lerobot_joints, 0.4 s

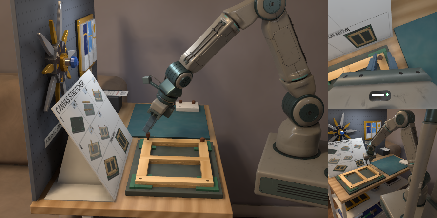R joints -24 20 3 117 -36 22 -125, 551 200 879, 47 2 -88, 5 -100 1, 28. Torso joints 408. Camera 61 1344 1386, 33 -88 -33, -93 -36 2
{"j1.pos": -24.3, "j2.pos": 19.7, "j3.pos": 3.1, "j4.pos": 116.6, "j5.pos": -36.0, "j6.pos": 21.7, "j7.pos": -124.9, "grip.pos": 26, "t1.pos": 407.9}

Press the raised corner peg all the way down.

{"j1.pos": -24.1, "j2.pos": 21.0, "j3.pos": 1.9, "j4.pos": 117.5, "j5.pos": -37.4, "j6.pos": 19.2, "j7.pos": -124.2, "grip.pos": 26, "t1.pos": 407.8}
